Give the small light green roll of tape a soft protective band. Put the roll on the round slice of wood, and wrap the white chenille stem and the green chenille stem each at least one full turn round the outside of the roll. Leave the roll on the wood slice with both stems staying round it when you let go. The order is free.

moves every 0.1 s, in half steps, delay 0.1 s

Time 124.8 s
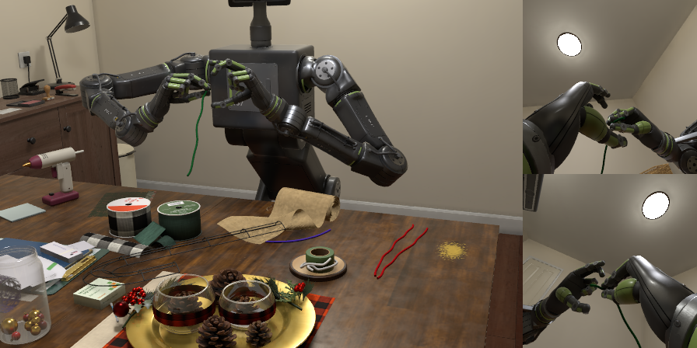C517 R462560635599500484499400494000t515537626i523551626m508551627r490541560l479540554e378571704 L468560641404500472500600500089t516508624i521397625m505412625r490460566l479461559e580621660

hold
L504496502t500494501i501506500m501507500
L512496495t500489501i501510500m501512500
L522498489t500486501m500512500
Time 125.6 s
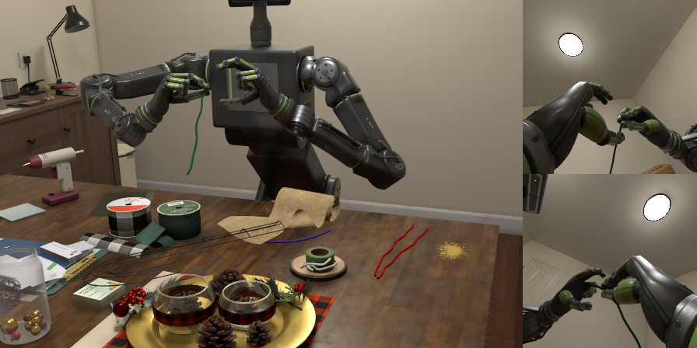C517 R462560636599500485499400496000t515537626i523551626m508551627r490541560l479540554e378571704 L474559637404500473500600500066t515494624i524413626m506414626r490460566l479461559e579627667

R491494513487492500500 L512512450500516500500t500489500i500512500m500512500
R493494514484492501500 L505510451497520501500t500490500i500512500m500512500
R493492517484492501500 L502508449497522501500t500491500i500508500m500506500
R493492519486492502500 L499508450497522501500t500496500i500506500m500504500
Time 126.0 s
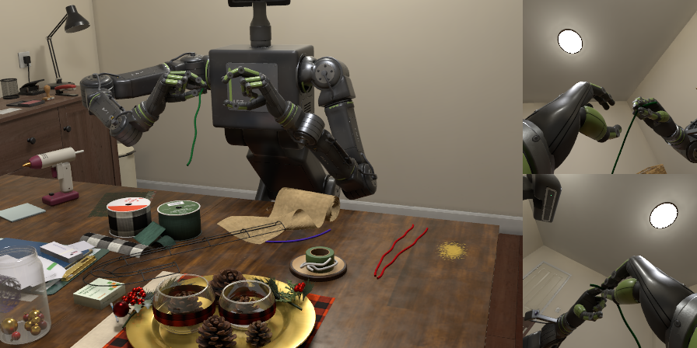C517 R460559639600499491500400506000t515537626i523551626m508551627r490541560l479540554e378571703 L477562627401500485500600500038t515481624i524427626m506429626r490460566l479461559e561636673

R492492516486492502500 L498510452498522499500t500498499i500504499m500503499r500500499
R492494516484492501500 L496510451498522499500t500497500i500502500m500502500r500499500
R493494517484490501500 L497510449499524502500t500496499i500502499m500502499r500500499e477470450
R493494514486492502500 L498508447499522502500t500498500i500500501m500499500r500500501e479466449
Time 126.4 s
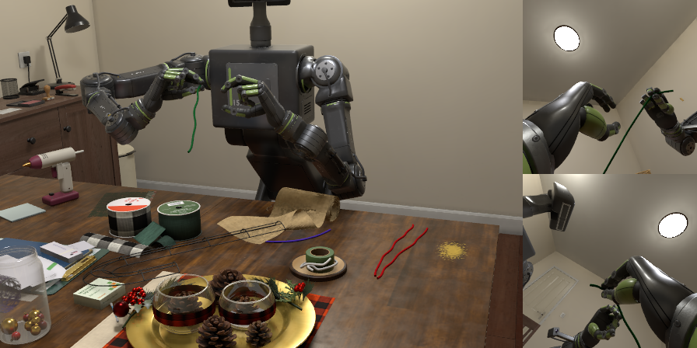C517 R458558643600499497499402519000t515537626i523551626m508551627r490541560l479540554e379570702 L476565615400500504500600498027t515475624i524433625m506433625r490460566l479461559e552631661

R494492512488494501500 L497508449498520499500t500498500i500502500m500502500r500500499e475462449
R494494512488494501500 L494508452498520499500t500500501i500499500m500499500r500500501
R494494512488494501500 L490508450498518499500
R496496512491494500500 L487506451498516499500m500499500
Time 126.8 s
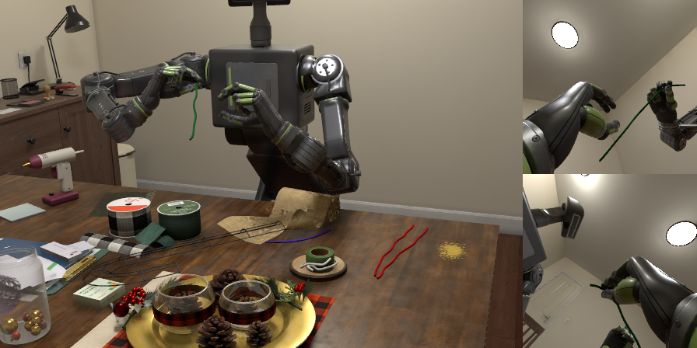C517 R456557645600500502499404527000t515537626i523551626m508551627r490541560l479540554e380570701 L475567605402499519499600497023t515473624i524435625m506434625r490460566l479461559e547625653

R497496510493496501500 L483504455500512500500
R497496510493496501500 L478502459500506500500
L477498466
L476496472
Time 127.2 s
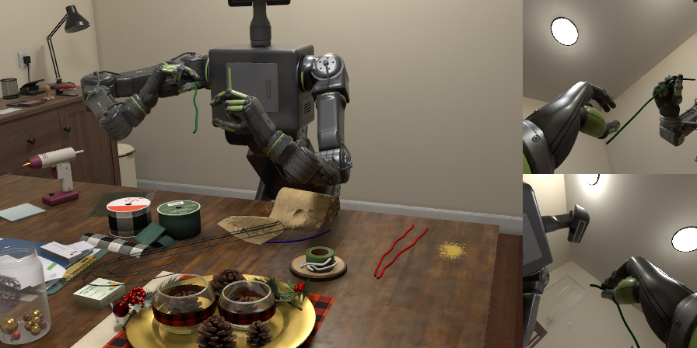C517 R455557647600500506498406533000t515537626i523551626m508551627r490541560l479540554e380569700 L472568595404499528499600497025t515473625i524433625m506433625r490460566l479461559e540615644

L477498475
L480498478
L484496483
L488496485
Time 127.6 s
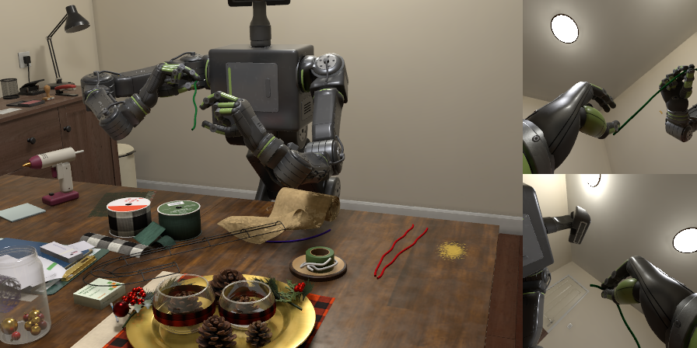C517 R455557647600500506498406534000t515537626i523551626m508551627r490541560l479540554e380569700 L466568588404500528499600497025t515473625i524433625m506433625r490460567l479461559e535608639

hold
hold
hold
hold
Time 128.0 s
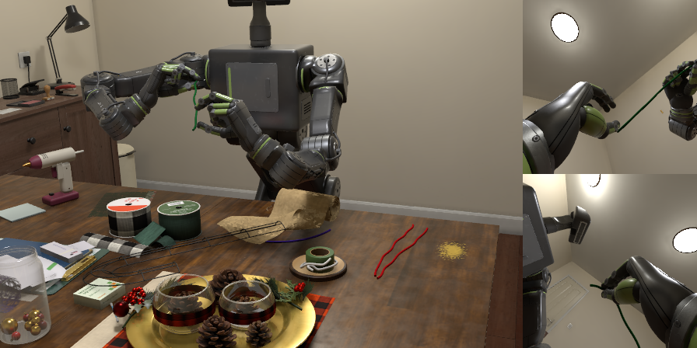C517 R455557647600500506498406534000t515537626i523551626m508551627r490541560l479540554e380569700 L465568586404500528499600497025t515473625i524433625m506433625r490460567l479461559e533605638

L509504505t500496499i500504500m500504500
L515510506503500499500t500494499i500501500m500502500r500500499
L515514510511492497500t500497500i500504500m500503500
L511514513520484497500t500497500i500501500e532562537
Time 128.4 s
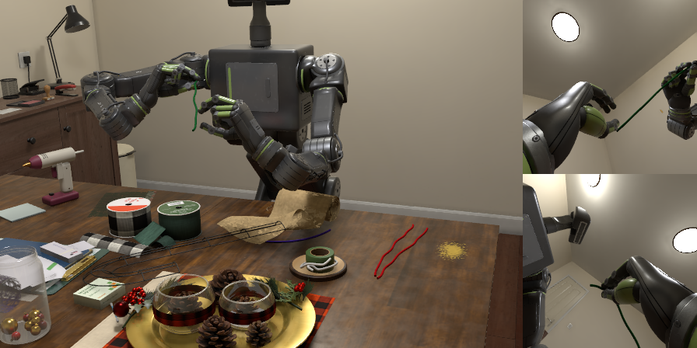C517 R455557647600500506498406534000t515537626i523551626m508551627r490541560l479540554e380569700 L466569586404500527500600499019t515469624i524435625m506436625r490460566l479461559e534606639

L507514517524480497500t499501500i500502500
R501496503 L502512517527480496500t500497499m500502500
L496510516527480496500t500501500m500501500
L488510514524482497500
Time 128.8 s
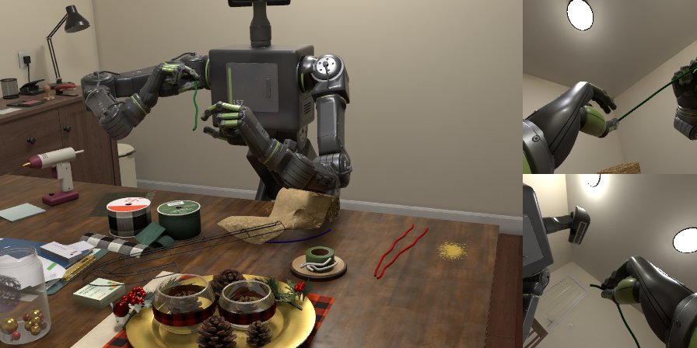C517 R455557648600500506498406534000t515537626i523551626m508551627r490541560l479540554e380569700 L467573589401500512502598517015t515468624i524437625m506438625r490460566l479461559e541620648

L481506510514488498500
L477500506
L476498503502500501500
L480498503
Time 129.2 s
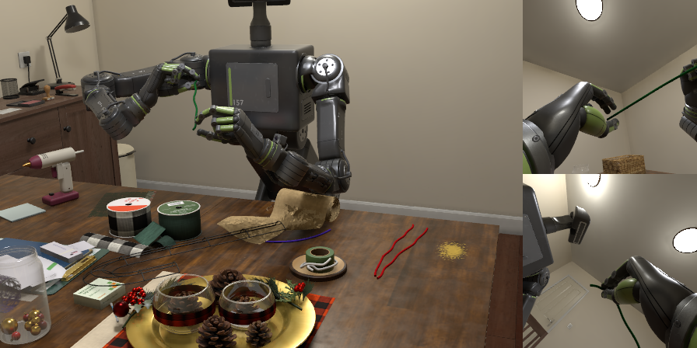C517 R455557647600500506498406534000t515537626i523551626m508551627r490541560l479540554e380569700 L463574590400500505501596526016t515469624i524437625m506438625r490460566l479461559e542626654

hold
L499498502
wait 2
Lt500496500i500504500m500505500
hold
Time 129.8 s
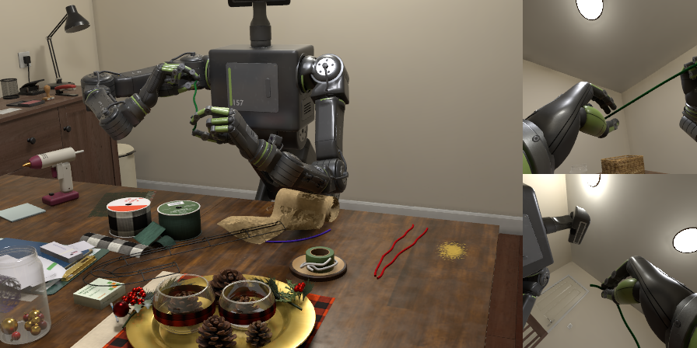C517 R455557647600500506498406534000t515537626i523551626m508551627r490541560l479540554e380569700 L461574591400500505501596527016t515469624i524437625m506438625r490460566l479461559e540626654

Lt500496500i500505500m500505500
Lt500496500i500505500m500505500
Lt500496500i500505500m500505500
Lt500496500i500505500m500505500
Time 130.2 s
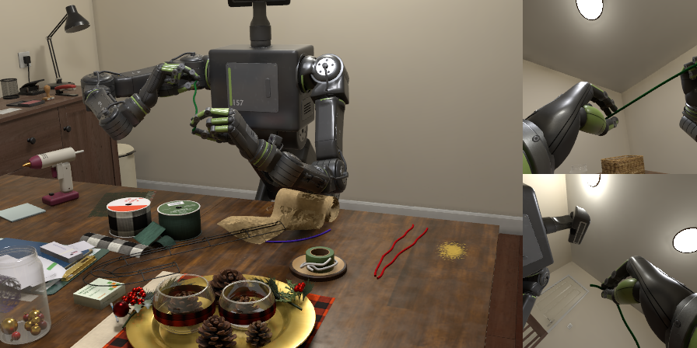C517 R455557647600500506498406534000t515537626i523551626m508551627r490541560l479540554e380569700 L461574591400500505501596527005t515464624i524443625m506445625r490460566l479461559e540626654

Lt500496500i500505500m500505500
Lt500495500i500506500m500506500
Lt500493499i499507499m500507499
Lt500495499i499503499m500503498
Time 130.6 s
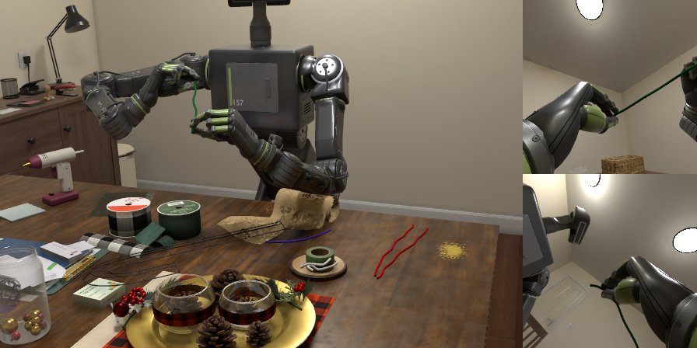C517 R455557647600500506498406534000t515537626i523551626m508551627r490541560l479540554e380569700 L461574591400500505501596527002t515464625i525447626m507448627r490460566l479461559e540626654

Lt500489497i498505498m499506497r500500499l500499499
Lt500488497i498505499m499506497r500500497l500500498
Ll501500497
Lr500500497l501500497
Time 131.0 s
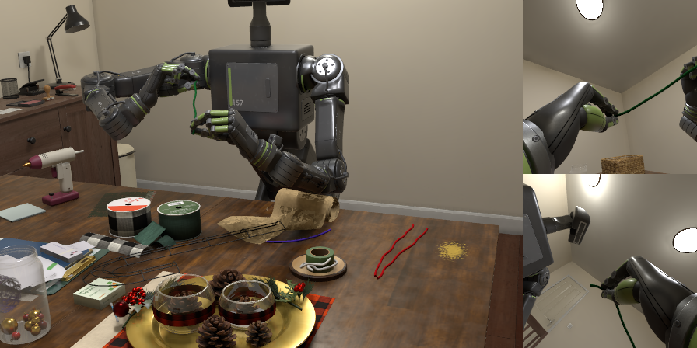C517 R455557647600500506498406534000t515537626i523551626m508551627r490541560l479540554e380569700 L461574591400500505501596527000t515464626i524450626m507449627r490460565l479461558e540626654

Lr500500497
Ll500499498
Lr500499498
Ll500499499
Li499506498l500499499e489500503
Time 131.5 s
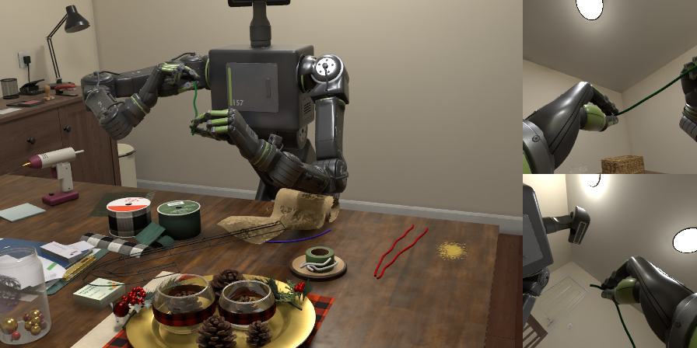C517 R455557647600500506498406534000t515537626i523551626m508551627r490541560l479540554e380569700 L461574591400500505501596527000t515463626i524448626m507449627r490460560l479460554e540626654

Lr499499499e472504510
L501498503e460504513
R501500503498500499500 Le459504515
R501502503483500498500 L501494503511500501500e467506516
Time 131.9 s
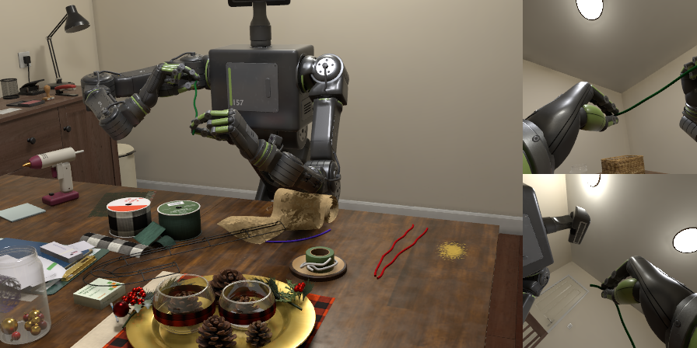C517 R455557647600500506498406534000t515537626i523551626m508551627r490541560l479540554e380569700 L461574591400500505501596527000t515463626i524449626m507449627r490459559l479459554e535626656

R503506504462502498500 L501488503524500501500
R503510506447502497500 L501482503533500501500
R505514507439502495500 L499480506538500502500
R505518507435502495500e521496473 L497474510543498500500
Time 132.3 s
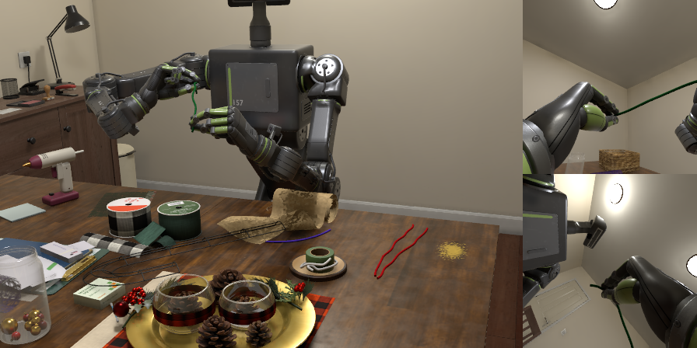C517 R455559648600499505497421561000t515537626i523551626m508551627r490541560l479540554e382570697 L460572591400498505500589545000t515463626i524449626m507449627r490459559l478459554e532628659

R505518507434502497500 L497470514546498499500e549504496
R506514505439502500500 L498468517542500502500e556492488
R505512503446502499500 L497470519535502502500e549486483
R504514502454504498500 L495478518531502501500e524494488
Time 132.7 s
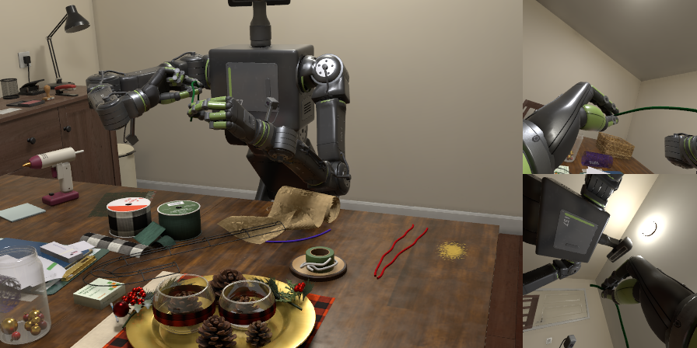C517 R456563649600499503496457590000t515537626i523551626m508551627r490541560l479540554e386568693 L459566594400497503500571570000t515463626i524449626m507449627r490459559l478459554e542629659

R505512503451504499500 L492472523534502500500
R504514502441506501500 L493468530542502497500e450508514
R504514502429506501500 L494468533548502494500e443502511
R501512498422508502500 L497468537553504494500e456490497
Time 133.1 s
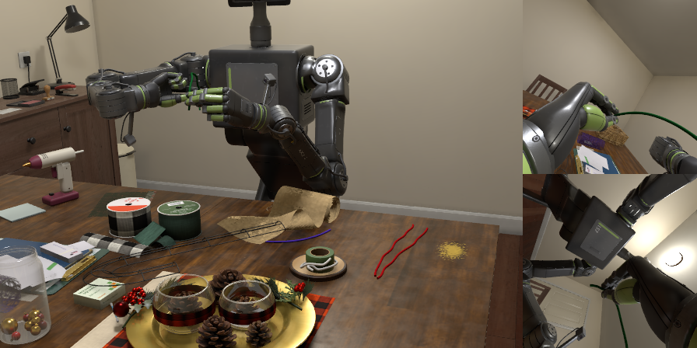C517 R457567649600499500500498600000t515537626i523551626m508551627r490541560l479540554e386567693 L458560599400498503502549587000t515463626i524449626m507449627r490459559l478459554e540629659

R501508494419510503500 L499470540555504495500e480478478
R499504493419508505500 L503474542555506495500e501472464
R497498492419508508500 L505482543552508496500e513468457
R495492488420508506500 L504488545549508496500e520464457
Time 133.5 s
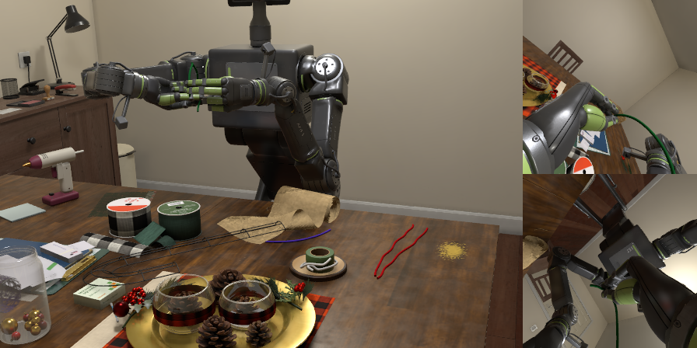C517 R456569646600500493505562578000t515537626i523551626m508551627r490541560l479540554e380563700 L458554609400500507507505600000t515463626i524449626m507449627r490459559l478459554e536624653

R495490488424506508500 L504492540547508495500e525462457
R493490487427506507500 L506494537546506495500e528458456
R494490486431506507500 L507498535543506495500e513466466
R496490487437504508500 L507500531539504495500
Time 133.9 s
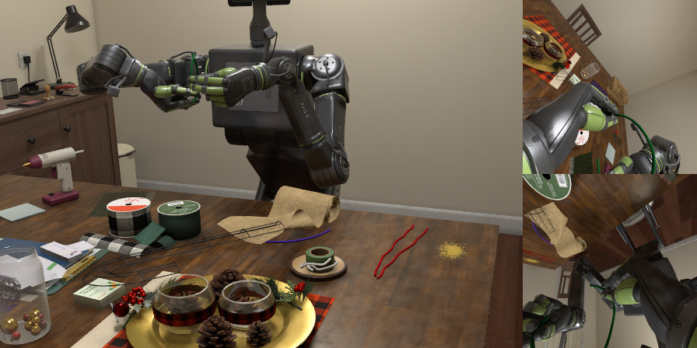C517 R455567643599499489505592539000t515537626i523551626m508551627r490541560l479540554e377561706 L459553616401500510510475596000t515463626i524449626m507449627r490459559l478459554e540618646

R496488487440502507500 L506500528537504494500
R497490485447502506500 L503502524534504495500e498478483
R498492486456502506500 L503504520527502496500e514478482
R501496494475500505500 L504502509514500498500e510486489
